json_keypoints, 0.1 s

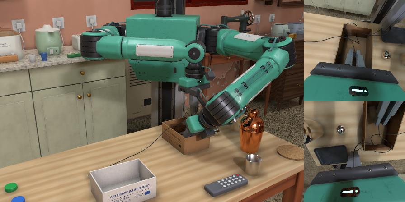R 485 198 883, 3 2 -100, 76 -65 1, 0. L 609 197 843, -53 -48 -70, -67 74 0, 11. Camera 1542 287 1308, -91 -21 -35, -22 97 0
{"right": {"points": [481.1, 194.9, 1002.8, 477.0, 204.3, 882.8, 492.2, 191.4, 882.9]}, "left": {"points": [672.9, 255.1, 926.7, 598.7, 208.9, 842.9, 619.4, 185.8, 843.1]}}

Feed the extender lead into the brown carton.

{"right": {"points": [498.1, 190.0, 1016.6, 498.4, 206.6, 897.3, 513.6, 193.6, 897.2]}, "left": {"points": [673.1, 254.6, 926.6, 600.2, 207.1, 842.9, 618.4, 186.9, 843.0]}}
